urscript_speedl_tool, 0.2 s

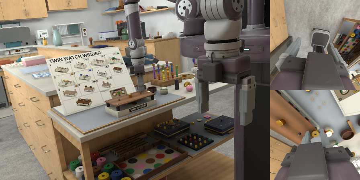R -2 318 1200, 1 100 -1, -3 1 100, 36. L 170 205 498, 0 100 0, -60 0 80, 94. Base. Camera 401, -3 26 96, 99 10 0

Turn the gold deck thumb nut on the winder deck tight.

speedl(in_tool([0.000, -0.002, -0.002, -0.02, -0.03, -2.17]), a=5) # right
rq_move(157) # right
speedl(in_tool([0.000, 0.000, 0.000, 0.00, 0.00, 0.00]), a=5) # left
rq_move(0) # left
set_base([0.000, 0.000, 0.00])
